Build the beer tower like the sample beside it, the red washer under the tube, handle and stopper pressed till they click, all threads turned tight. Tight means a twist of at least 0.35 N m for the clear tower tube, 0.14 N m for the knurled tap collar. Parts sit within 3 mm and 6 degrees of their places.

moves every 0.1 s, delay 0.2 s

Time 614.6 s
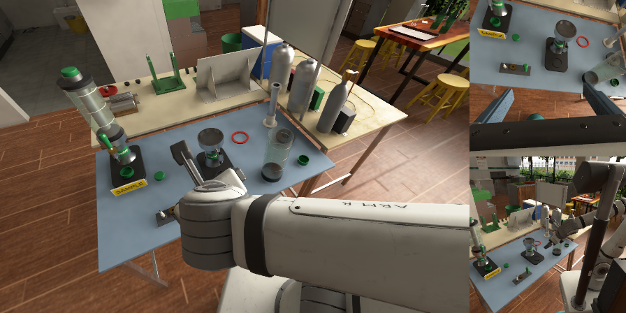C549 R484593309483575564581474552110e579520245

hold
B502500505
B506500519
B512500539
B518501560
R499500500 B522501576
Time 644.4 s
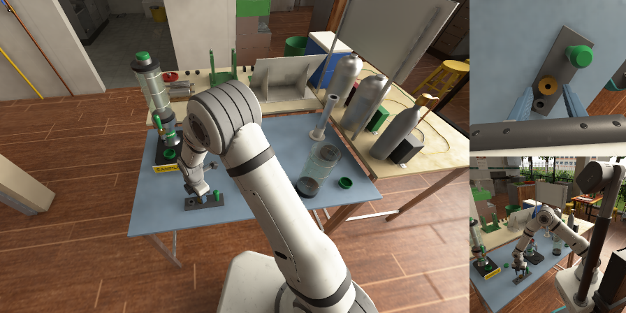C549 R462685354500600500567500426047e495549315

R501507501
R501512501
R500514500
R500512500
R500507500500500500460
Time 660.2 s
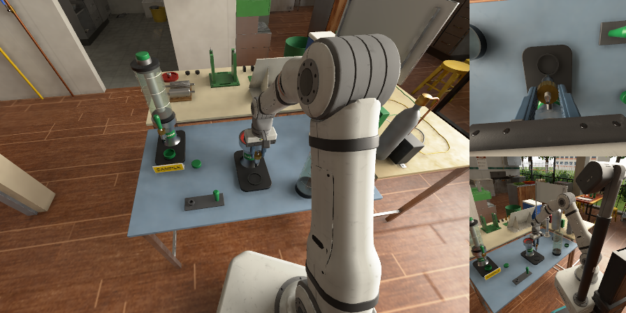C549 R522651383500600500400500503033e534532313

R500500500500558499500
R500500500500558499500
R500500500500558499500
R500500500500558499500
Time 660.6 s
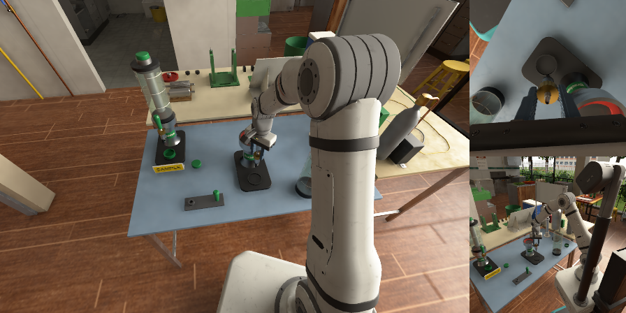C549 R522651383500600500436500577033e534532313

R500500500500558499500
R500500500500558500500
R500500500500558500500
R500500500500558500500
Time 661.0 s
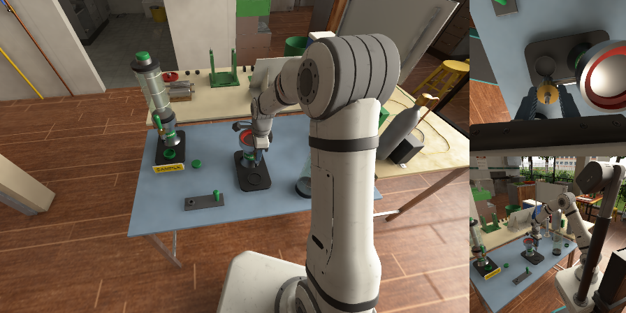C549 R522651383500600500514500599033e534532313

R500500500500558500500
R500500500500554500511
R500500500500535500500
R500500500500514500500
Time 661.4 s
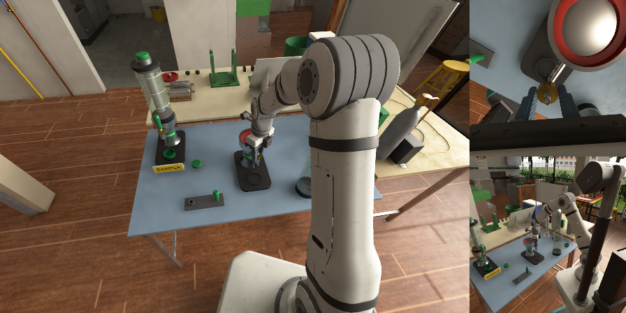C549 R522652383500600500582500557033e534532314

hold
R500499500500496500500
R500499500500477500500
R500500500500456500500
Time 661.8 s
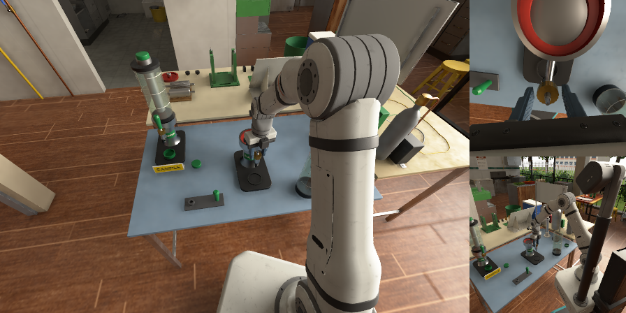C549 R522652383500600500592500538044e534532314

R500500500500445500500
R500500500500443500500
R500499499500442500500
R500500499500442500500
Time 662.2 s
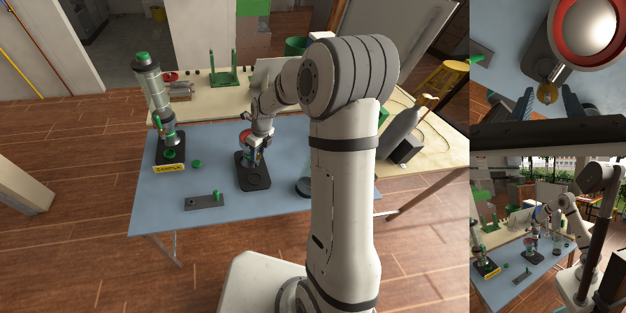C549 R522652383500600500553500585044e534532314

R500500500500443501500
R500500500499443501500
R500500500499443500500
R500500500500442500500
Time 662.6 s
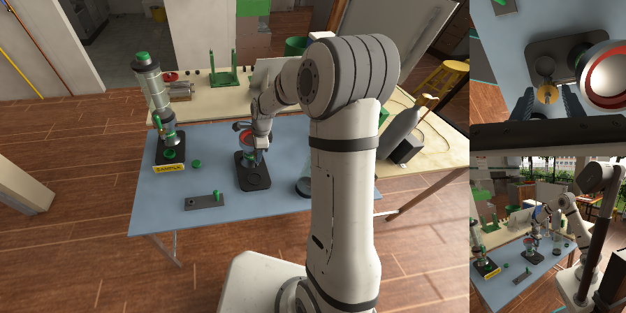C549 R522652383500600500484500599044e534532313

R500500500500442500500
R500499500500443501500
R500499500500443501500
R500500500500443500500
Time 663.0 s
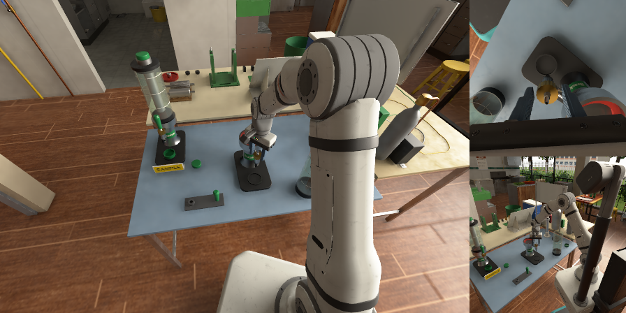C549 R522652383500600500411500545044e534532314

R500500499500442500500
R500500500500442500500
R500500500500443500500
R500500500500443500500
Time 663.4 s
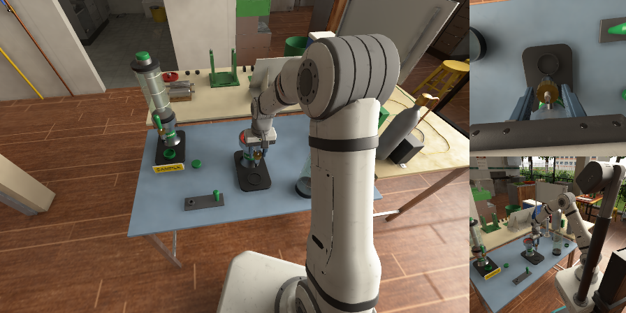C549 R522652383500600500406500465044e534532313

R500500500500442500500
R500499500500442500500
R500499500500443500500
R500500500500443500500
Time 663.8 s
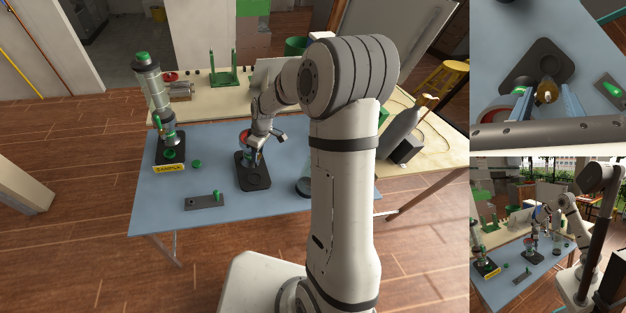C549 R522652383500600500463500407044e534532314

R500500499499443501500
R500500499499443501500
R500500500500443500500
R500500500501442500500
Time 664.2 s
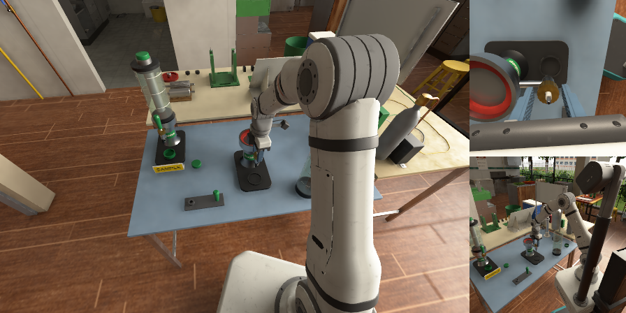C549 R522652383500600499543500410044e534532314

R500500500500442501500
R500499500500446501460
R500500500500462500460
R500500500500480500460
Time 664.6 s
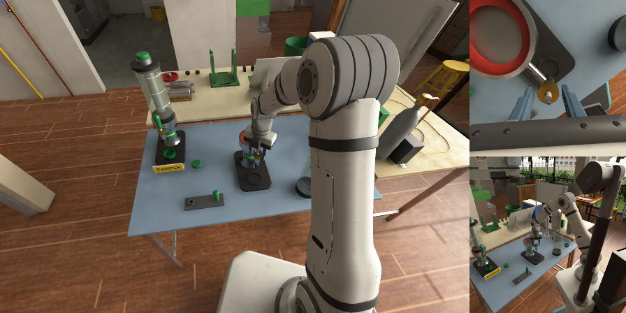C549 R522652383500600500595500470044e534532314

R500500500500492500466
hold
hold
hold
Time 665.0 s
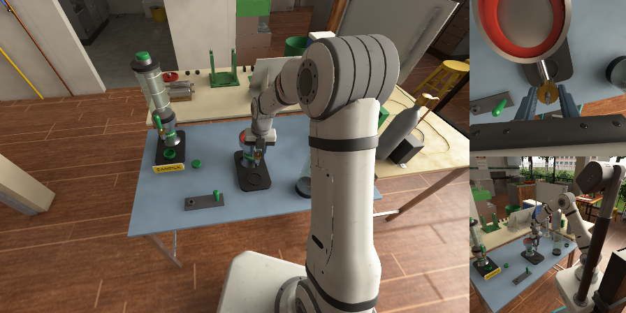C549 R522652383500600500600500497033e534532314

hold
R500500500500524500500
R500500500500547500500
R500500500500557500500
R500500500500557499500
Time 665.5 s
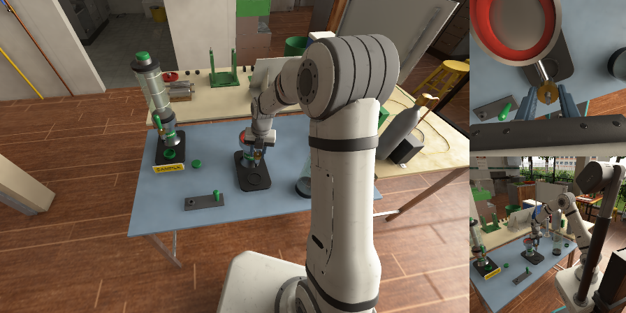C549 R522652383500600500597500476033e534532314

R500500500500558499500
R500500500500558499500
R499500500500558499500
R499500500500558499500
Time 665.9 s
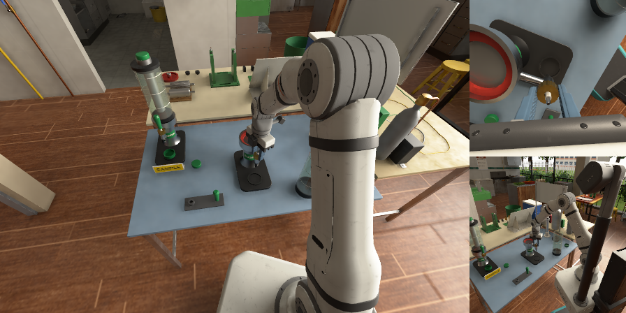C549 R522652383500600500538500408033e534532314

R499500500500558500500
R500500500500558500500
R500500500500558500500
R500500500500558500500
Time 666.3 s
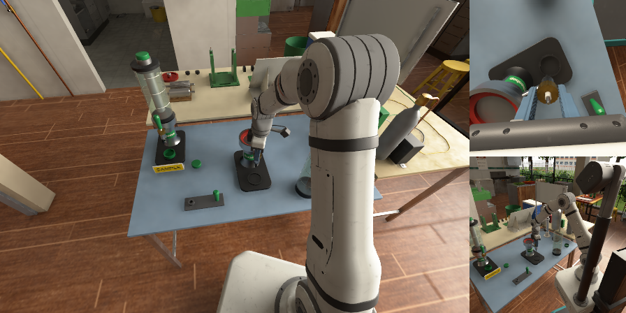C549 R522652383500600500457500410033e534532314

R500500501500558500500
R500500501500558499500
R500500501500559499500
R500500500500559499500
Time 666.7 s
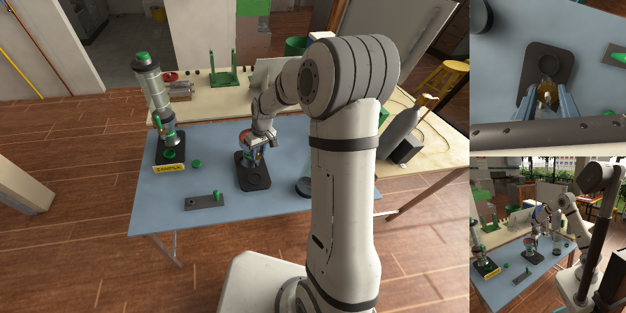C549 R522652383500600500408500461033e534532314

R500500500501558499500
R500500500500558499500
R500500500500558499500
R500500500500558499500
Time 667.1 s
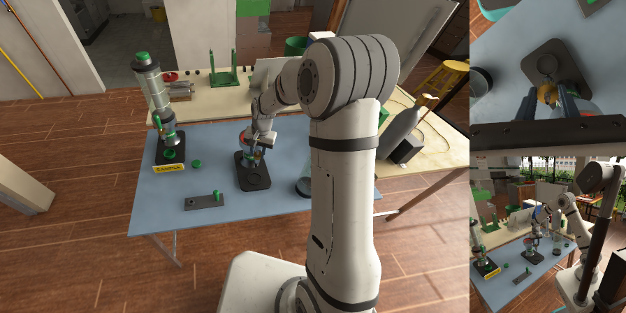C549 R522652383500600500410500543033e534532314

R500500500500558499500
R500500500500558499500
R500500500500558500500
R500500500500558500500
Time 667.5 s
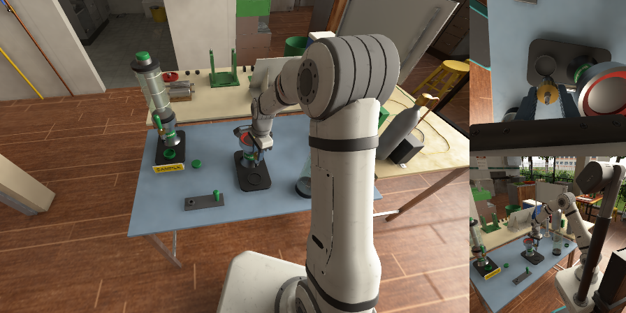C549 R522652383500600500482500598032e534532314

R500500500500558500500
R500500500500558499500
R500500500500558499500
R500500500500554500511
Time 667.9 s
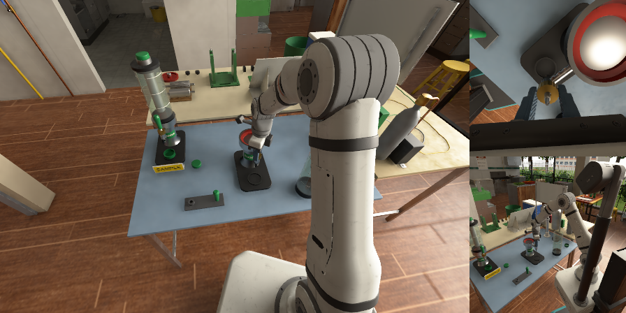C549 R522652383500600500552500585032e534532314

R500500500500535500500
R500500500500514500500
hold
R500499500500496500500
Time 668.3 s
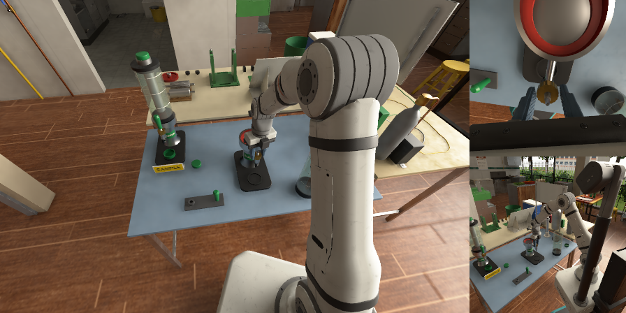C549 R522652383500600500592500539044e534532314

R500499500500478500500
R500500500500458500500
R500500500500447500500
R500500500500445500500
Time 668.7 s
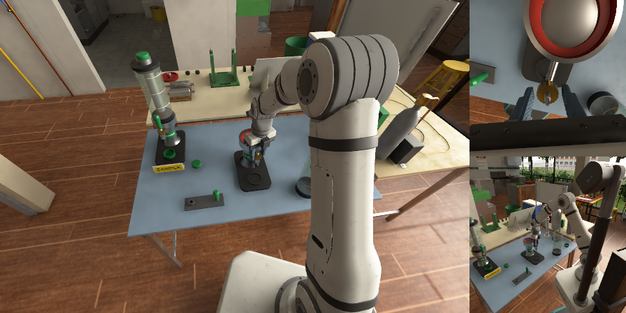C549 R522652383500600500577500564043e534532314

R500500500500445501500
R500500500500445501500
R500500500500446500500
R500499500500446500500
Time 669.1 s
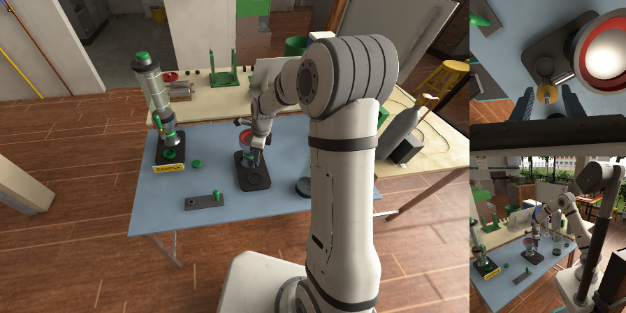C549 R522652383500600500508500600043e534532314

R500499499500445500500
R500500500500445500500
R500500500499445500500
R500500500499448500460
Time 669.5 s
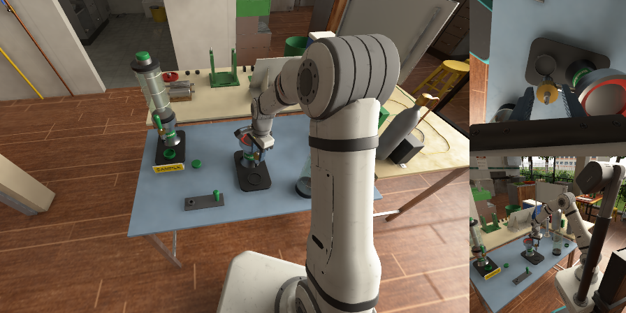C549 R522652383500600501443500582043e534532314

R500500500500463501460
R500500499500480501460
R500500500500493500465
hold
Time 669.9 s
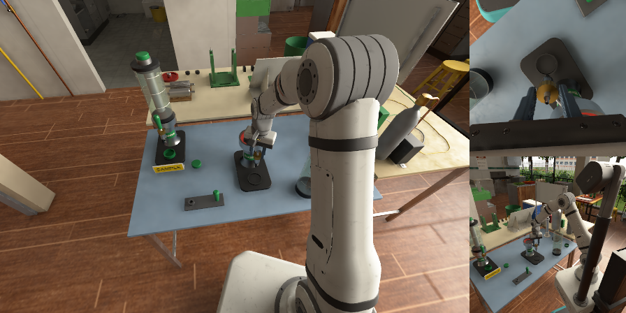C549 R522652383500600500406500533033e534532314

hold
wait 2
R500500500500523500500
R500500500500546500500
R500500500500556499500
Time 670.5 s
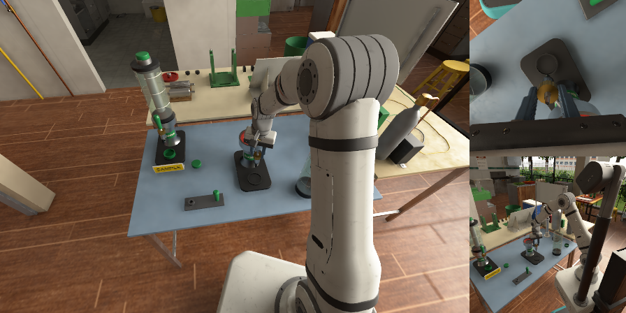C549 R522652383500600500405500532032e534532314

R500500500500554499500
R500500499500540500500
R500500499500525500500
R500500500500517500500
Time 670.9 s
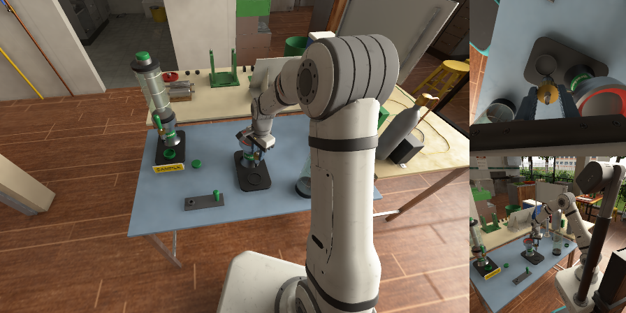C549 R522652383500600500454500589032e534532314

R500500500500516500500
R500500500500515500500
R500500499500515500500
R500500499500515500500
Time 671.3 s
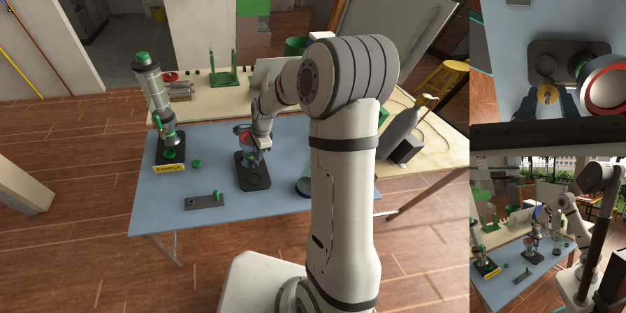C549 R522652383500600500478500598032e534532314

R500500499500515500500
R500500499500515500500
R500500499500515500500
R500500499500515500500
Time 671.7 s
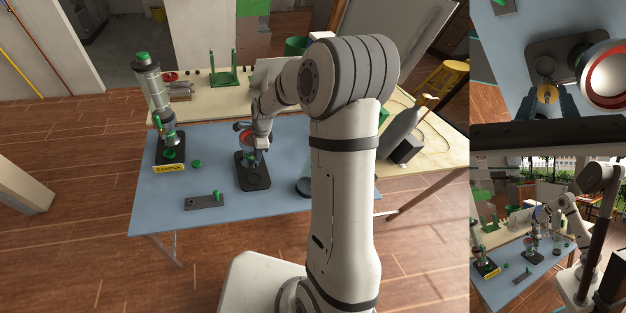C549 R522652383500600500500500600032e534532314

R500500499500515500500
R500500499500516500500
R500500499500515500500
R500500499500511500500
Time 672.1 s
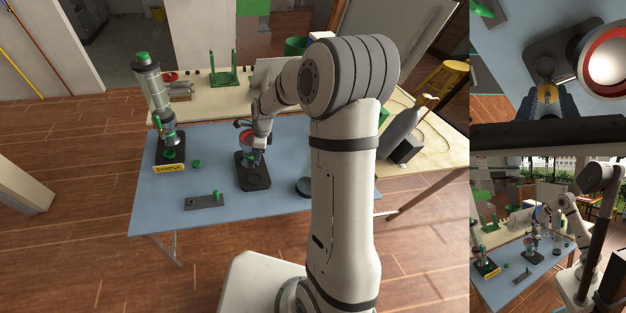C549 R522652383500600500521500598032e534532314

R500499499500508500500
R500500500500497500500
hold
R500500500500497500500
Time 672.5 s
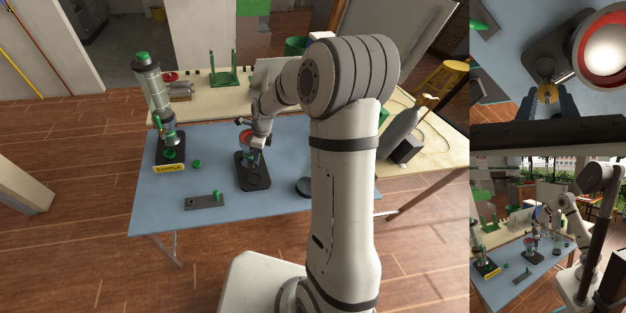C549 R522652383500600500534500594032e534532313

hold
hold
R500500500500504500500
R500500500500507500500
R500500500500506500500
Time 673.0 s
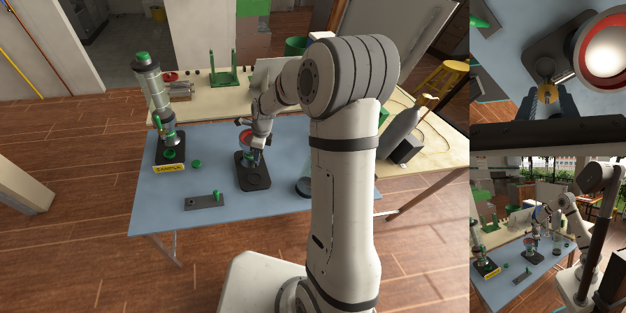C549 R522652383500600500530500595032e534532314

hold
hold
R500499500500501500511
hold
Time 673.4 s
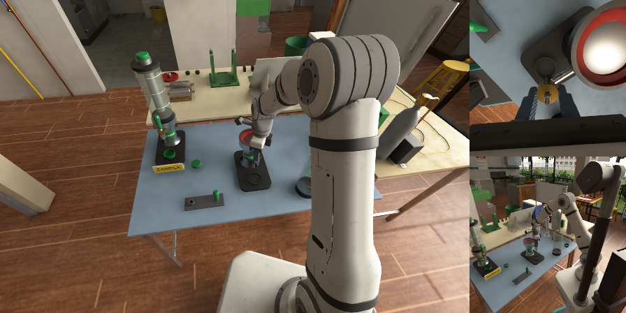C549 R522652383500600500535500594032e534532314

hold
hold
R500499500
hold
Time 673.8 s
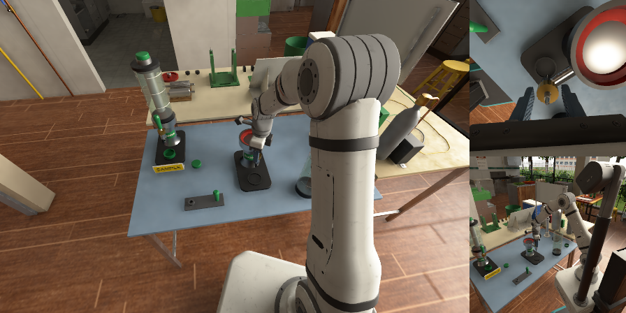C549 R522652383500600500536500593043e534532314

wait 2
R500494500
R500486499
R500475499
R499469499500500500505
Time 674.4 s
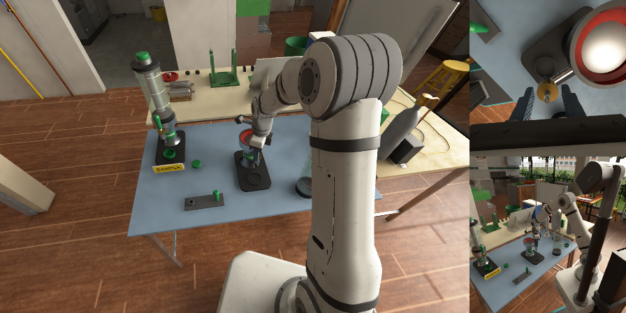C549 R522649383500600500536500593043e535531312

R495470498501500502500
R489476494502499504500
R477485485502497507500
R465493478503496511500
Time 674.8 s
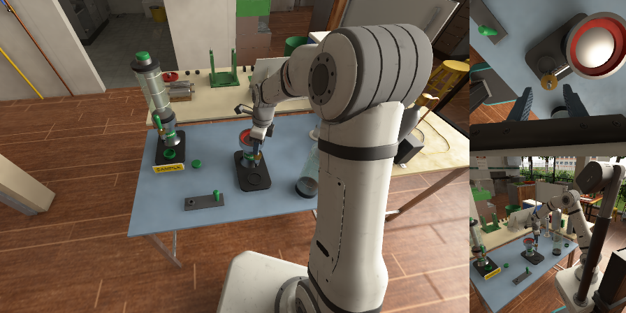C549 R520638382498600501536499593048e535528307

R459503475505496514500
R459510475506497517500
R463516478506498518500
R467518481505499519500
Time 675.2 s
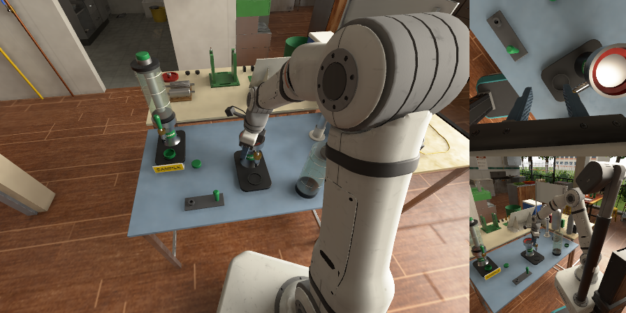C549 R506637373482598507531499595048e535523298

R470520484505500519500
R473522485506500519500
R474524486506500518500
R475527486506501518500
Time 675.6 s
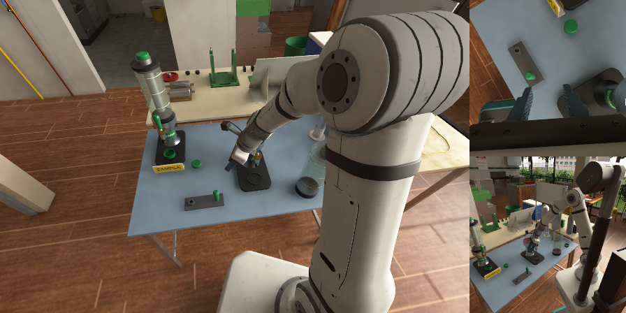C549 R491646365454587514530500595048e533523298

R475532486505501518500
R476537486505500517500
R480537489505500513500
R486533492504500509500
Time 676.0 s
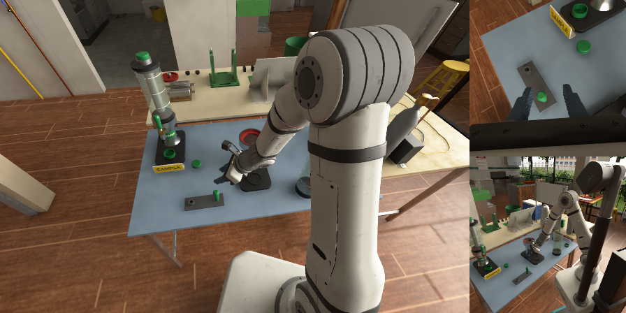C549 R481659359434572520530501595048e529531311

R492524495503500506500
R497515498502500504500
R499507499
hold
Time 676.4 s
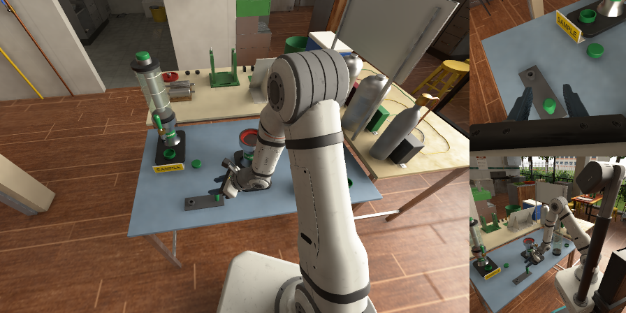C549 R477669356428565523530499595048e526539321

hold
hold
R501503500
R502507500
R502510500
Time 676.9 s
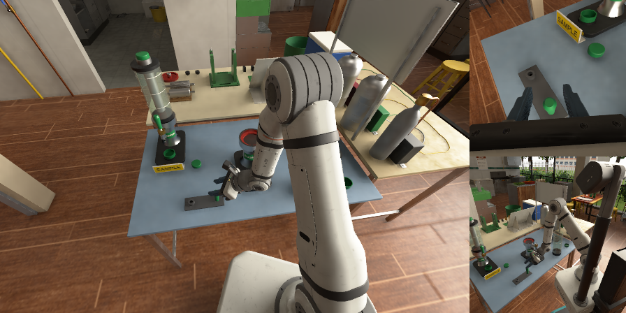C549 R476670356427564523530499595048e525542323

R501511500
R500515500
R500518500
R500514500
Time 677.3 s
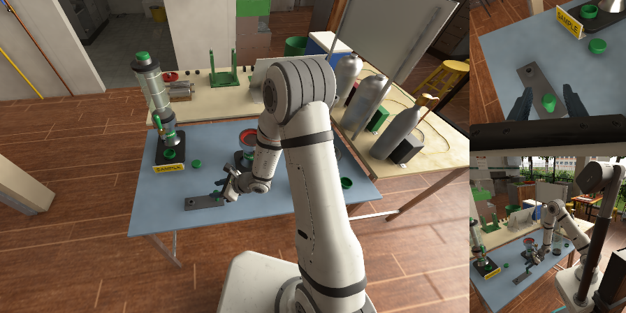C549 R477675356427564523530499595048e524546327

R500508500500500500460
R500504499500500500460
R500502500500500500460
R500501500500500500462
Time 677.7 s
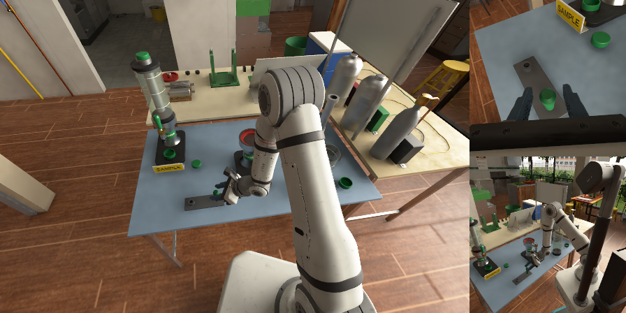C549 R477679356427564523530499595043e523549330

hold
hold
hold
hold
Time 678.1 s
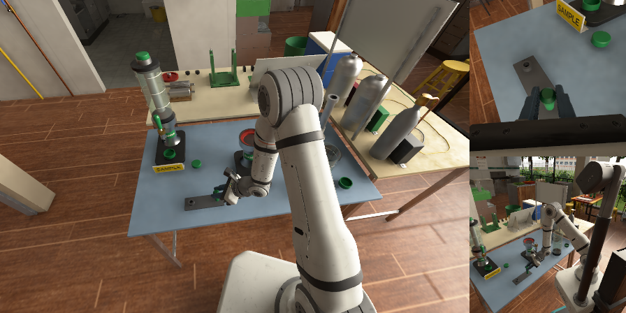C549 R477680356427564523530499595024e523550331

hold
R500493500
R500485500
R501474500500501500500
R503465501
R508457506500504500500
R515452511500507500500
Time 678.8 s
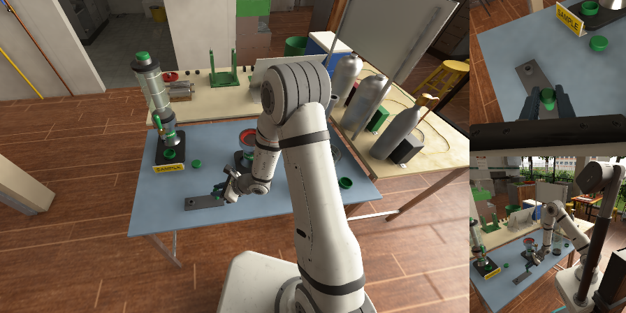C549 R477672356427564524531499595024e526541323

R521451514500509500500
R525452517500511500500
R529455520500513500500
R532458523500514500500
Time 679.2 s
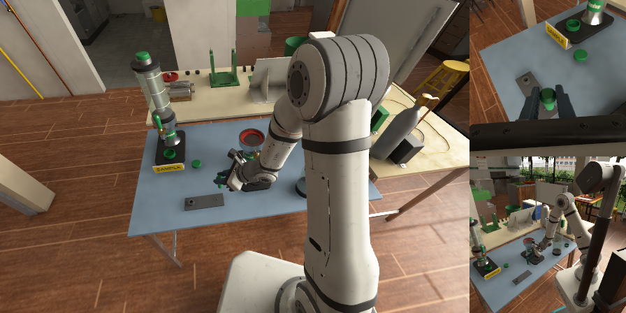C549 R484652361430564531540499592024e534527306

R535461525500515500500
R538465526500516500500
R541471528500516500500
R543477529500515500500
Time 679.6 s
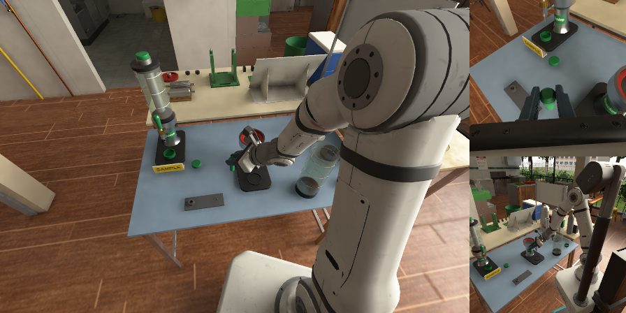C549 R498635371438564545558500581024e541520291

R540486527500513500500
R533493522500511500500
R523499515500508499500
R513503508500505499500
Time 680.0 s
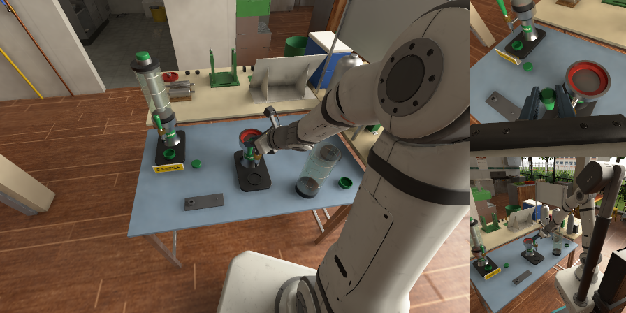C549 R513627381447564555572500569024e544519288

R506503503
R502501501
hold
hold
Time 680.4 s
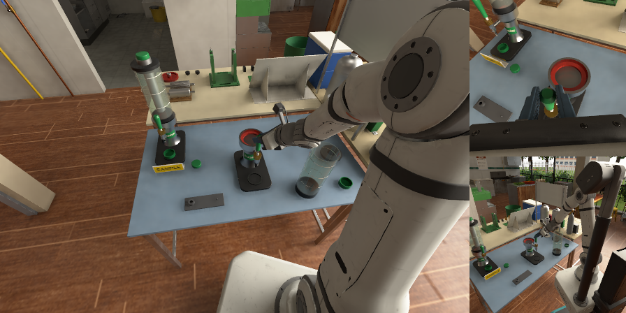C549 R520628385452565559577500563024e546519290

R500501500
R501502500
R501504500
R500505500
R500505499
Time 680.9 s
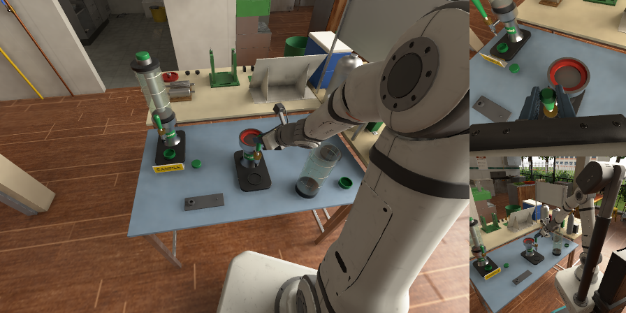C549 R520628385452565559577500563024e546519291

R500504499
R500504500
R500505500
R500505500
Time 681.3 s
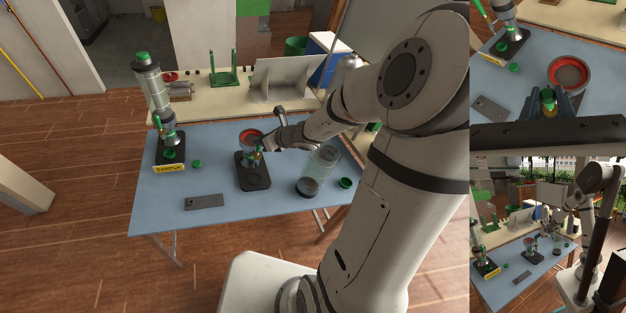C549 R520630385452565559577500563024e546520292

R500505500
hold
hold
R500501499
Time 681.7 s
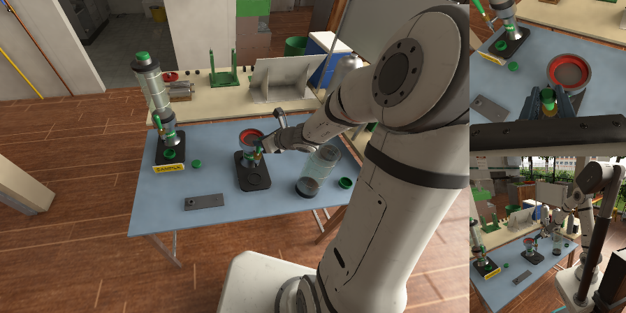C549 R520632385452565559577500563024e546521294

hold
hold
hold
R500502500
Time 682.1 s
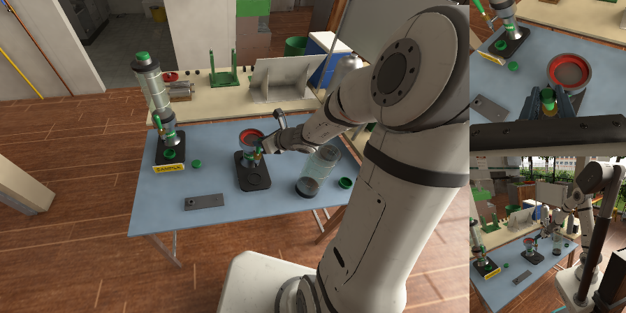C549 R520632385452564559577500564024e546521294

R499503501
R499505501
R499506501
hold
R499507501
